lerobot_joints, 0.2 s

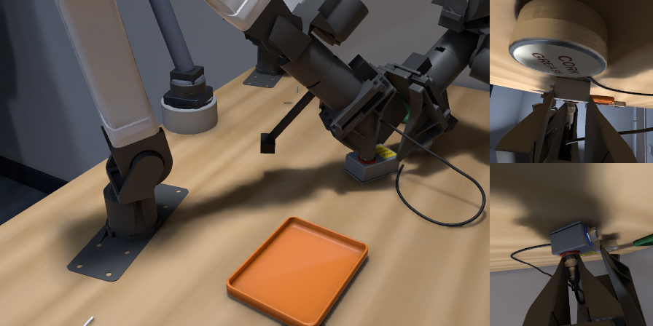R joints 45 -10 143 0 104 13, 323 -81 46, 67 34 -66, -44 90 1, 17. L joints 34 44 72 70 37 -100, 358 -35 32, -50 -62 -60, 76 -65 4, 44. Camera 374 -735 409, -29 80 -52, 94 34 0
{"right_j1.pos": 44.8, "right_j2.pos": -10.5, "right_j3.pos": 143.4, "right_j4.pos": -0.1, "right_j5.pos": 103.5, "right_j6.pos": 13.0, "right_grip.pos": 23, "left_j1.pos": 34.3, "left_j2.pos": 43.5, "left_j3.pos": 72.3, "left_j4.pos": 70.0, "left_j5.pos": 37.4, "left_j6.pos": -100.4, "left_grip.pos": 59}

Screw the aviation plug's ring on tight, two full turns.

{"right_j1.pos": 51.6, "right_j2.pos": -4.8, "right_j3.pos": 136.3, "right_j4.pos": 10.4, "right_j5.pos": 121.9, "right_j6.pos": 34.7, "right_grip.pos": 9, "left_j1.pos": 34.3, "left_j2.pos": 43.5, "left_j3.pos": 72.3, "left_j4.pos": 70.1, "left_j5.pos": 37.5, "left_j6.pos": -100.4, "left_grip.pos": 46}
